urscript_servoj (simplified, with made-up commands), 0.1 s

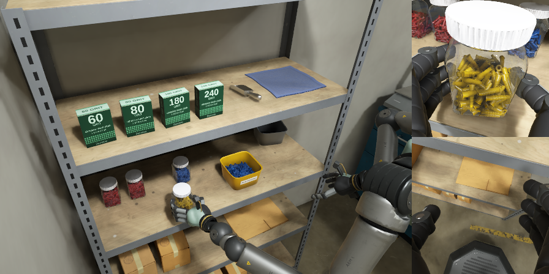R joints 73 3 -128 128 61 -105 148, 373 85 85, 67 21 -71, 34 -94 4, 95, tips 0 -58 145, 23 55 147, 0 55 147, -23 55 147. L joints -18 29 32 95 -18 -5 123, 555 626 78, 96 22 -19, 22 -97 -2, 62, tips 0 44 145, 23 -36 147, 0 -36 147, -23 -36 147. Torso joints 837. Camera -202 879 957, 74 -35 -58, -43 -90 0
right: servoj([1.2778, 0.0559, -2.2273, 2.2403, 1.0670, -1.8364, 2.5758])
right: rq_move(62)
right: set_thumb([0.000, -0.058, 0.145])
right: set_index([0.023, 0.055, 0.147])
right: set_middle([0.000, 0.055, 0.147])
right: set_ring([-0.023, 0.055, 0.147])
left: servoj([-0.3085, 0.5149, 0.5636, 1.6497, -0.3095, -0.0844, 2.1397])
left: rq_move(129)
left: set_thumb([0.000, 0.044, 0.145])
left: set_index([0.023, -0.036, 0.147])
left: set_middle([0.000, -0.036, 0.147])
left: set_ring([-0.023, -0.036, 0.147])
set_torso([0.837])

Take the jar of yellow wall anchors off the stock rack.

right: servoj([1.2768, 0.0564, -2.2267, 2.2396, 1.0674, -1.8354, 2.5746])
right: set_middle([0.000, 0.056, 0.147])
right: set_ring([-0.023, 0.056, 0.147])
left: servoj([-0.3822, 0.3733, 0.5252, 1.8285, -0.1773, -0.1461, 2.0199])
left: rq_move(159)
left: set_thumb([0.000, 0.019, 0.141])
left: set_index([0.023, -0.022, 0.145])
left: set_middle([0.000, -0.022, 0.145])
left: set_ring([-0.023, -0.022, 0.145])
